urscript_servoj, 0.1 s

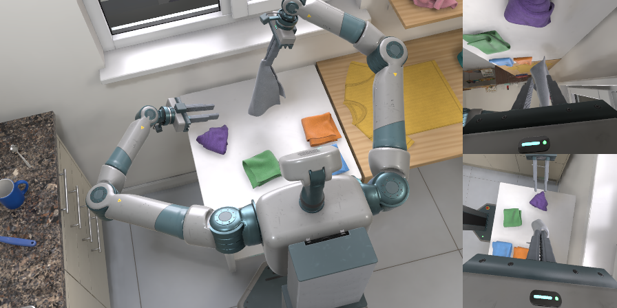R joints 108 22 -77 77 -67 95 -29, 648 -32 1170, -1 34 -94, 100 2 0, 3. L joints 71 61 -73 100 -43 50 116, 625 191 987, 15 -90 -41, 99 16 0, 36. Torso joints 636. Base. Camera -530 254 2536, 52 -5 -85, -22 -97 -8
servoj([1.8772, 0.3857, -1.3450, 1.3399, -1.1729, 1.6568, -0.5147]) # right
rq_move(249) # right
servoj([1.2472, 1.0673, -1.2680, 1.7426, -0.7568, 0.8712, 2.0204]) # left
rq_move(183) # left
set_torso([0.636])
set_base([0.000, 0.000, 0.0000])

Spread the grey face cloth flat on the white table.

servoj([1.8906, 0.3697, -1.3562, 1.3224, -1.1776, 1.6817, -0.5161]) # right
rq_move(248) # right
servoj([1.1990, 1.0597, -1.2583, 1.7548, -0.7377, 0.8159, 1.9850]) # left
set_base([0.000, 0.000, 0.0004])
